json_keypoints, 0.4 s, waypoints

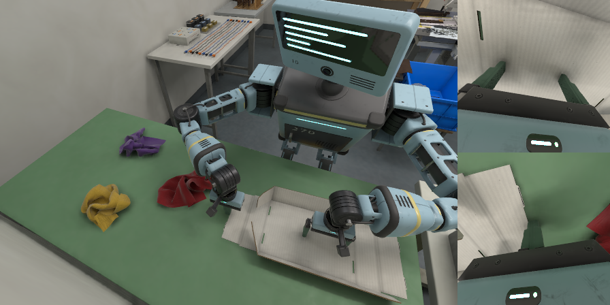R 518 -228 12, 0 -1 -100, 7 -100 1, 0. L 491 107 15, 0 0 -100, 8 -100 0, 109. Base. Camera 855 -37 751, -61 -31 -73, -40 91 -5
{"right": {"points": [518.1, -226.7, 132.1, 517.5, -218.3, 12.0, 518.8, -238.3, 12.3]}, "left": {"points": [490.7, 106.5, 134.8, 496.2, 42.4, 14.8, 486.1, 170.9, 14.9]}, "base": [0.0, 0.0, 0.000]}

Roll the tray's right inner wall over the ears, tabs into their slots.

{"right": {"points": [519.5, -229.8, 136.1, 518.2, -213.9, 16.7, 519.6, -233.8, 15.7]}, "left": {"points": [491.7, 106.2, 125.1, 496.6, 42.6, 4.6, 486.5, 171.6, 5.5]}}
